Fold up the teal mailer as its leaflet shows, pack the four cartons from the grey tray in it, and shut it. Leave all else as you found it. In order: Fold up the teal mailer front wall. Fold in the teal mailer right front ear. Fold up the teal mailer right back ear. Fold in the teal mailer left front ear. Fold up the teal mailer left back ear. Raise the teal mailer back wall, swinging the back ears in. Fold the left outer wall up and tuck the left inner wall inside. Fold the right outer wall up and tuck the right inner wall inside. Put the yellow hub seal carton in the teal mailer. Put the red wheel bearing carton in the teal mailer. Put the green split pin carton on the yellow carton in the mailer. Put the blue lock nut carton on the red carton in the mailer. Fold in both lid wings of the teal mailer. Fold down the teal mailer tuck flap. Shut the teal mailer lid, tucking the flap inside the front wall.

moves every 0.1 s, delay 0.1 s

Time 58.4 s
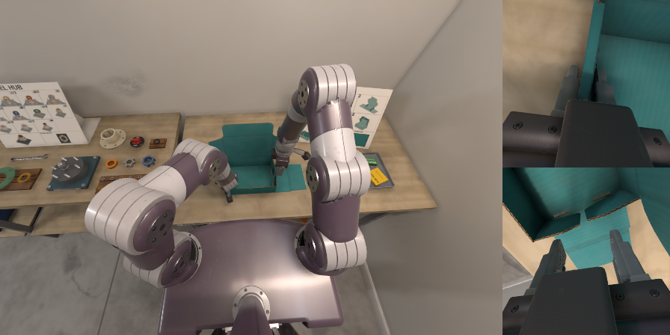C560 R530681354500600501521499598059e533559327 L465701355483584552598517506022e467587305

R528505502499536500500
R529505502500535500496
R530506501500535500500
R533508502499535500500
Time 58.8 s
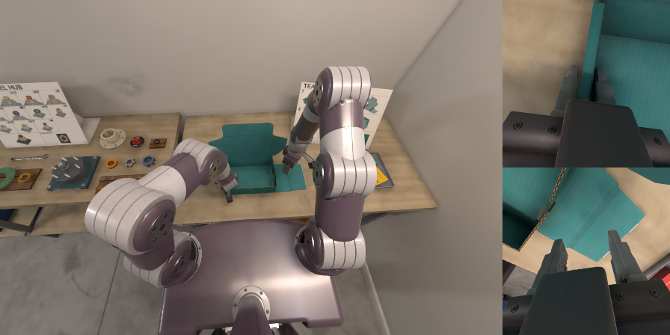C560 R542683355500600500569500573055e541561329 L465701355483584552598517506022e467587305

R538513504499533499500
R542518504499531498500
R543521505499527497500
R542523505498523497500
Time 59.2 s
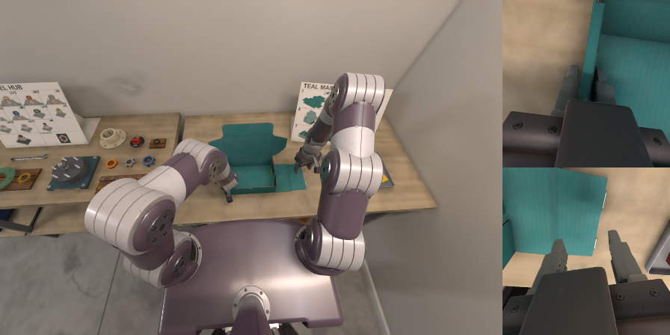C560 R559690356501600498595499531055e552566332 L465701355483584552598517505022e466587305

R536523504498518497500
R527523503499513498500
R515520502500507499500
R505515501500502499500
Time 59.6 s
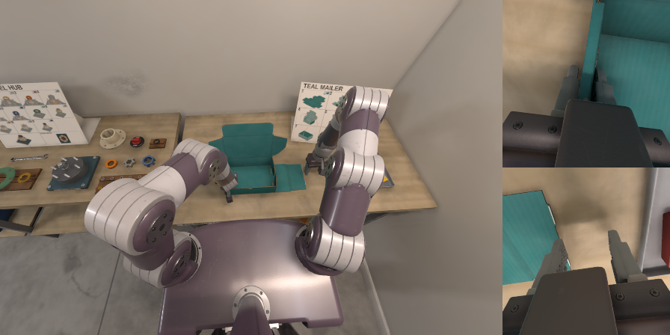C560 R573700358503600495600498506055e562577335 L465701355483584551598517505022e466587305

R500508500
hold
R499500500
hold
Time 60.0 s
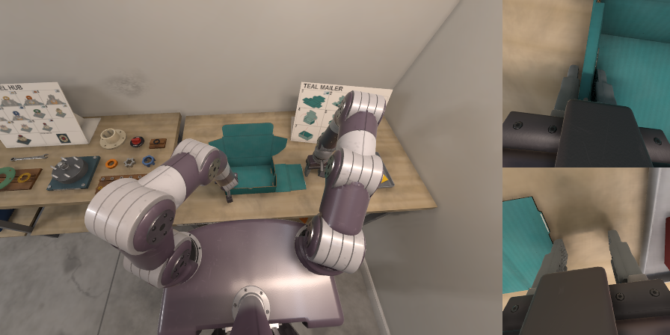C560 R573703358504600495600497506055e563581337 L465701355483584551598517505022e466587305

hold
hold
hold
R500500501
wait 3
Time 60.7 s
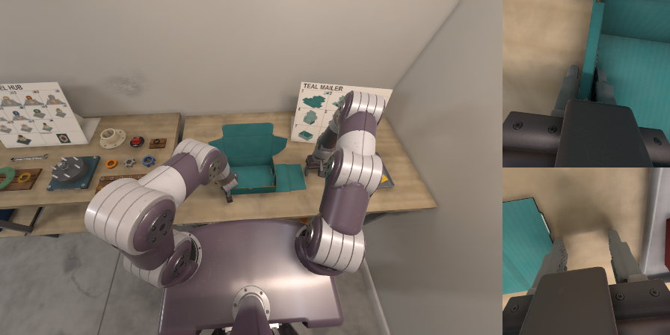C560 R573703358504600495600497506055e563581337 L465701355483584551598517505022e466587305

R499501500
R498505500
R498506500501499500500
R498504500
R499501499500500500500
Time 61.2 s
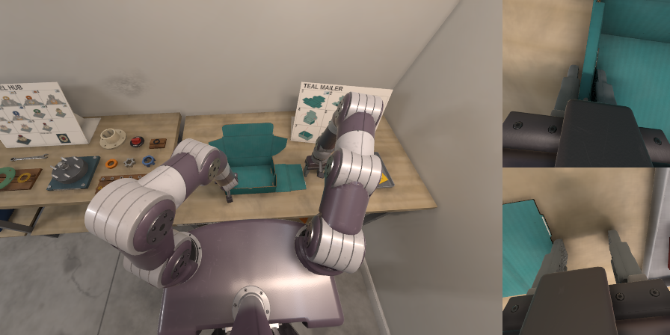C560 R572705358504600495600497507055e563582337 L465701355483584551598517505022e466587305

R500501500
R500501500
hold
hold
